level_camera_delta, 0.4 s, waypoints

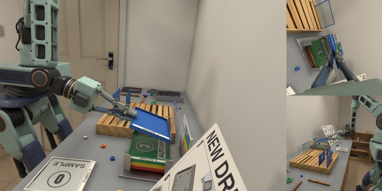R -27 221 500, 94 35 -6, 35 -94 -3, 8. Base. Camera 1178, 2 29 96, 100 -7 0

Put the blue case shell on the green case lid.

R500534496499506499492 B500500500
